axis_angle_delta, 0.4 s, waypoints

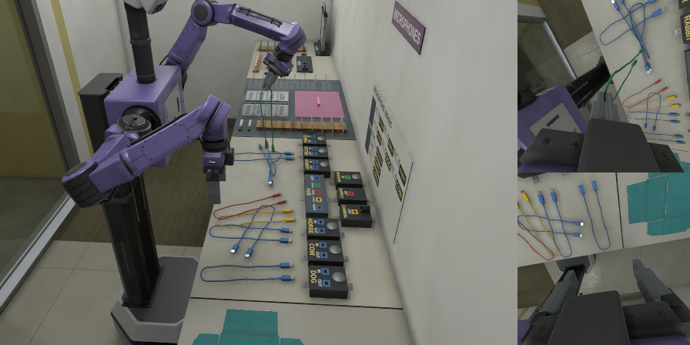R 346 -429 330, 0 0 -100, 0 -100 0, 94. L 448 153 390, -43 9 -90, 73 -55 -40, 3. Base. Camera 508 -1311 951, -5 84 -54, 100 6 0

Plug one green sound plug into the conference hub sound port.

right position: 0.0 0.0 0.0
left position: 0.0 0.0 0.0; gripper: 0.0
base: 0.0 0.0 0.0
